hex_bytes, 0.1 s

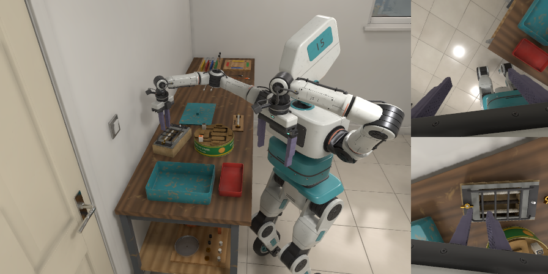R -248 866 1450, 0 100 0, 57 0 82, 30. L 219 638 870, 0 100 0, -52 0 85, 128. Base. Camera 1025, -2 54 84, 100 3 0

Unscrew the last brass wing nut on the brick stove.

7FA7EE8078008008B8C38800800800800800800000800800800
